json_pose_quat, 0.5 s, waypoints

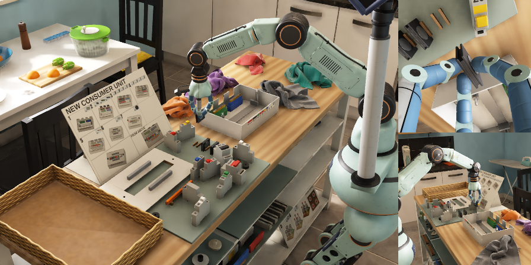R 584 189 128, 0 -3 -100, 49 -87 3, 11, tips 0 -12 146, 14 10 147, -11 5 144. Base. Camera -359 1491 1074, 50 -68 -54, -81 -59 0
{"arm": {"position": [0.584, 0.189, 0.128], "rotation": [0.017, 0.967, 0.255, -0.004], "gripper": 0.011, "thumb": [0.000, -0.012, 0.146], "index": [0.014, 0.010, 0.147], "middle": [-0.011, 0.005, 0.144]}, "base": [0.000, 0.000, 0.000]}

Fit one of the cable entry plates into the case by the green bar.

{"arm": {"position": [0.634, 0.065, 0.130], "rotation": [0.055, 0.968, 0.245, -0.017], "gripper": 0.000, "thumb": [0.000, -0.006, 0.144], "index": [0.005, -0.001, 0.141], "middle": [-0.006, 0.009, 0.144]}}
